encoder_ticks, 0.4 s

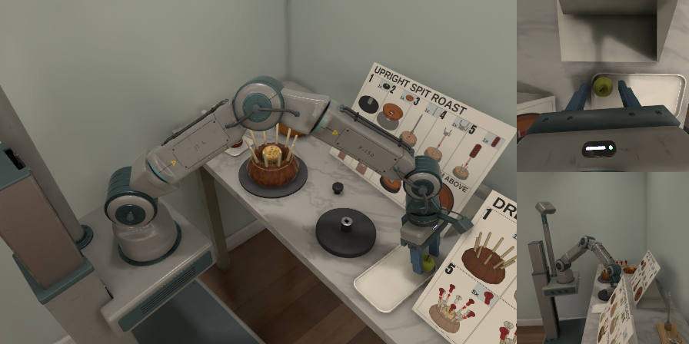R joints 35 51 -28 72 15 49 33, 458 -548 33, -1 -27 -96, -100 4 0, 57. Torso joints 453. Base. Camera -141 -687 786, 49 56 -67, 71 -70 -7
2449,2626,1733,2867,2213,2604,2421,57,453,0,0,2048

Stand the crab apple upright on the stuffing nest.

2450,2632,1735,2871,2215,2594,2420,57,453,0,0,2048
